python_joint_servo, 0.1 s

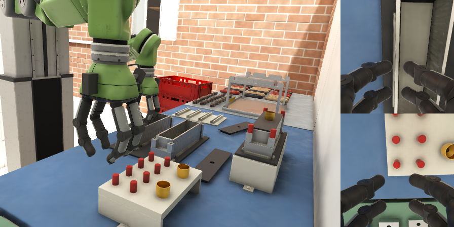R joints 18 33 45 17 38 -115 19, 626 -376 137, 0 -1 -100, 100 2 0, 28, tips 18 -22 146, 18 22 147, -18 22 147, -18 -23 147. L joints -29 -15 59 58 45 -127 -105, 437 0 62, 0 0 -100, 100 1 0, 12, tips 19 14 146, 18 -14 146, -18 -14 146, -18 13 146. Torso joints 820. Base. Camera 912 -691 325, -46 85 -27, 87 49 8
right.servo_j([0.314, 0.574, 0.777, 0.295, 0.661, -2.008, 0.336])
right.gripper.move(0.028)
right.move_thumb(0.018, -0.022, 0.146)
right.move_index(0.018, 0.022, 0.147)
right.move_middle(-0.018, 0.022, 0.147)
right.move_ring(-0.018, -0.023, 0.147)
left.servo_j([-0.509, -0.264, 1.023, 1.020, 0.786, -2.218, -1.832])
left.gripper.move(0.012)
left.move_thumb(0.019, 0.014, 0.146)
left.move_index(0.018, -0.014, 0.146)
left.move_middle(-0.018, -0.014, 0.146)
left.move_ring(-0.018, 0.013, 0.146)
torso.move(0.820)
base.move(0.000, 0.000, 0.000)

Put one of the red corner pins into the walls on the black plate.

right.move_index(0.018, 0.022, 0.146)
right.move_ring(-0.018, -0.022, 0.147)
left.servo_j([-0.508, -0.280, 1.079, 1.016, 0.825, -2.279, -1.793])
left.gripper.move(0.022)
left.move_thumb(0.019, 0.018, 0.146)
left.move_index(0.018, -0.019, 0.147)
left.move_middle(-0.018, -0.019, 0.146)
left.move_ring(-0.018, 0.019, 0.146)
